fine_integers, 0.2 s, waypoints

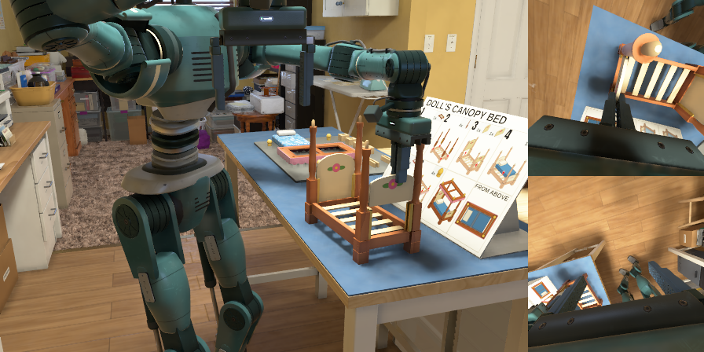R 456 -346 361, 0 0 -100, -72 -70 0, 110. L 562 -12 172, 0 0 -100, -80 60 0, 4. Base. Camera 811 -925 462, -50 81 -30, 85 52 -1
45562,-34632,36077,-28926,12244,2,11000,56187,-1232,17246,-14023,28080,5,402,0,0,0

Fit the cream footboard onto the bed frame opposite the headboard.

45573,-34587,36065,-28969,12037,58,11000,56201,-1238,15893,-14027,28086,12,10,-20,18,3
